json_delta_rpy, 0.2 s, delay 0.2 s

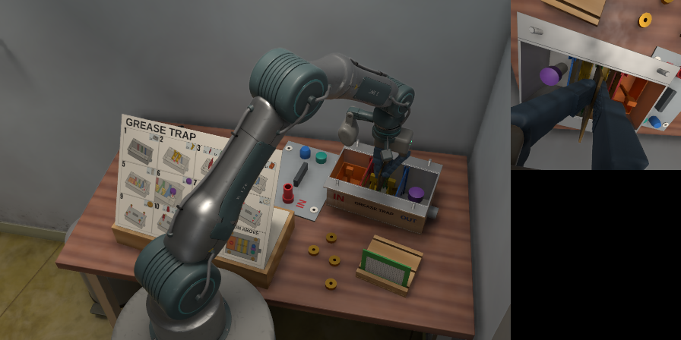R 335 -537 157, 0 -1 -100, 61 80 -1, 3. Base. Camera -573 -78 1197, 69 -10 -72, -20 -98 -6

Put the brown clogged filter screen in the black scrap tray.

{"arm": {"position": {"x": 8.0, "y": 12.1, "z": 15.2}, "rotation": {"roll": 0.9, "pitch": -0.1, "yaw": 3.0}, "grip": 0.00}}
